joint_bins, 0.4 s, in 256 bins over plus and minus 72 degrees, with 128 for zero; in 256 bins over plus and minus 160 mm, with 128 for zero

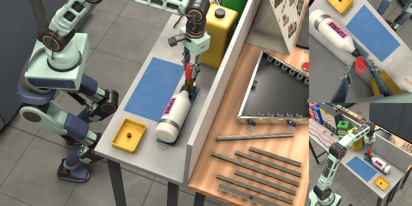R joints 19 30 5 66 -3 85 -55, 564 -158 149, -1 -1 -100, -65 76 0, 36. Torso joints 242. Base. Camera 515 -1156 1278, -5 59 -80, 100 8 -1

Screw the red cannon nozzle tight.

119 128 113 128 136 128 207 0 128 128 128 128
